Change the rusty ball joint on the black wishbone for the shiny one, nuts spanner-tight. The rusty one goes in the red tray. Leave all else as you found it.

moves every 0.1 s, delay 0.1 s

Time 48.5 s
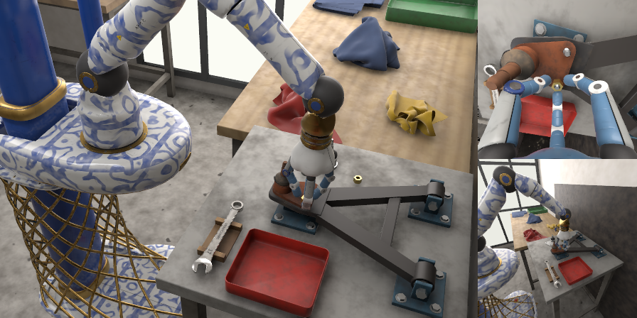C539 R537680446497600503573504431025t500480647i518510647m483510647e479572475

R500500500498553502500
R500500500498553502500
R500500500498553502500
R500500500498553502500
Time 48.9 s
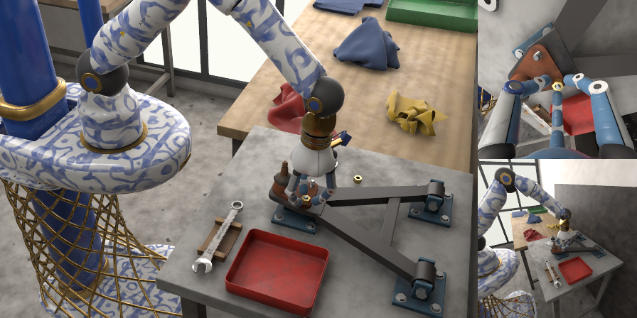C539 R537680446496600503503503400025t500480647i518510647m483510647e482573480

R500500500498553501500
R500500500498553501500
R499500500498552502500
R500500500498553502500
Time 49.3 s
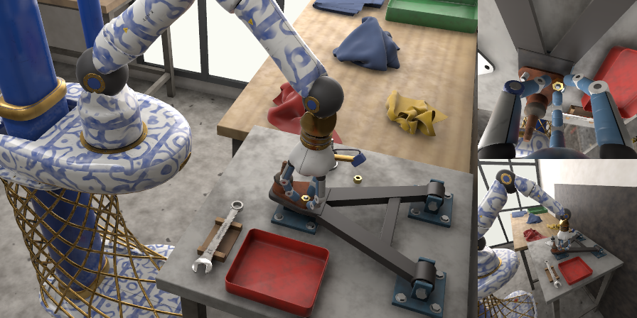C539 R537680446497600503431500427025t500480647i518510647m483510647e484574486

R500500500498553502500
R500499500498553502500
R500500500498552502500
R500500500498552502500
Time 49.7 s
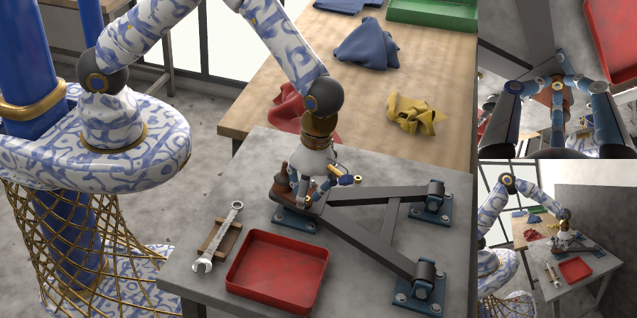C539 R537680446496600503400497497024t500480647i518510647m483510646e488576491

R500500500498541501500
R500500500499521500500
hold
hold
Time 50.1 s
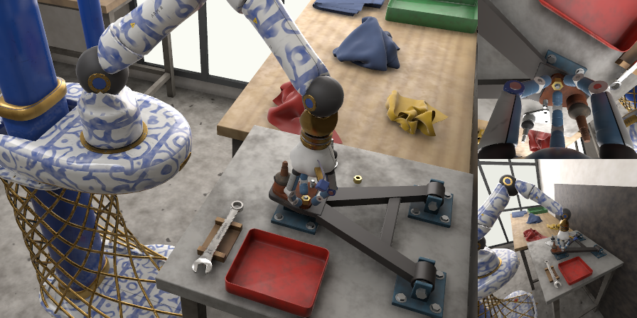C539 R537680446497600503410496544025t500480647i518510647m483510646e490578496

hold
Rt500505500i495497500m504498500
hold
Rt500505500i495497500m504497500
Rt500505500i495497500m504497500
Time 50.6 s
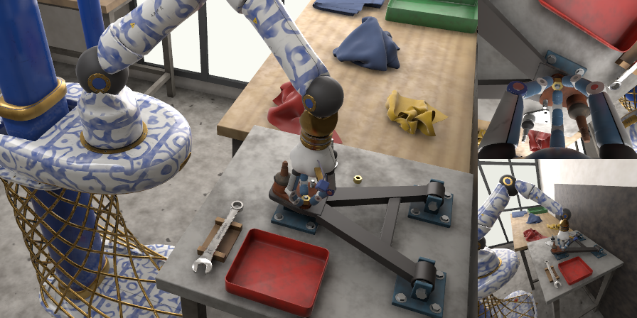C539 R537680446497600503410496543017t500484647i514508647m485509647e490578496

Rt500500499i499500500m504497500
Rt500501499i497499498m501499499
Rt500506497i491495495m507496496
Rt500511495i487492492m511494493
R500499500501488500500
R500499500501467499500t500509496m511494494
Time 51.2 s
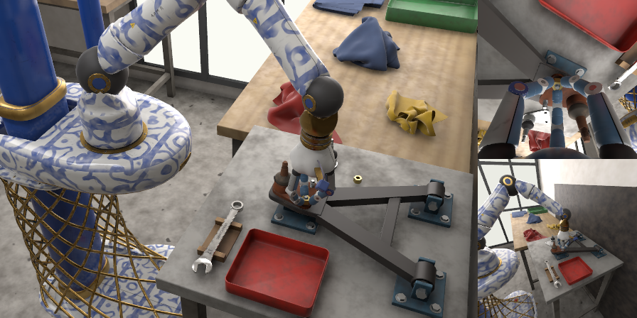C539 R537680446497600503410496543013t500486646i512507647m488507646e490578496

R500499500501453499500t500510496i487492493m511494494
R500499501502448498500t500511495i486491492m513492492
R500499500502447498500t500512494i484490491m515492491
R499499500502447498500t500512494i483489490m515491491
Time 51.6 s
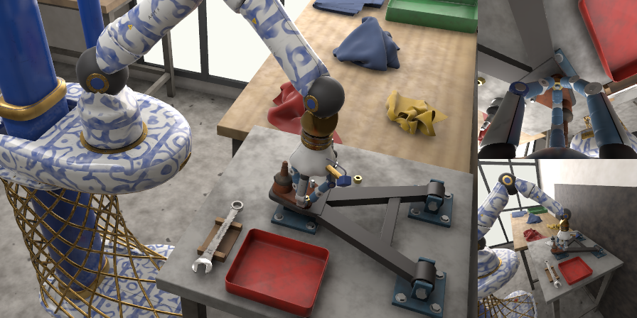C539 R537680446497600503401497484012t500486646i512507647m488507646e487576491

R500499501502447498500
R500499501502447498500
R500499501502447498500
R500499500502447499500
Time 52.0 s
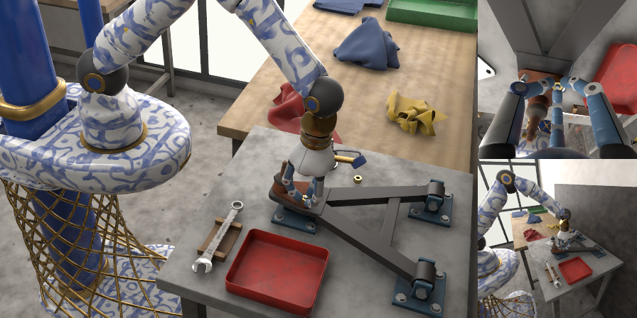C539 R537680446497600503441501419012t500486646i512507647m488507646e484574485

R500499500502447499500
R500499501502447498500
R500499501503447498500
R500499501503447498500
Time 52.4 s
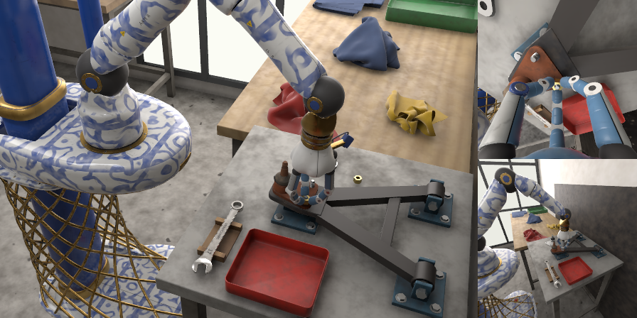C539 R537680446497600503516503401012t500486646i512507646m488507646e481573480

R500499501502448498500
R499499501502448498500
R500499501502447498500
R500499501502447498500
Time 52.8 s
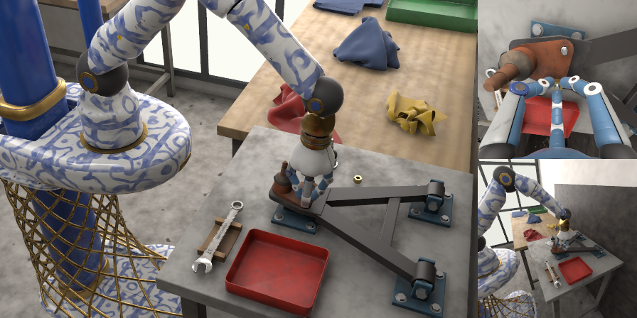C539 R537680446497600503581504441011t500486646i511507647m487507646e479572474

R500499501502447498500i485489491m516492491
R500499501502447499500
R500499501502447499500
R500499501502447498500
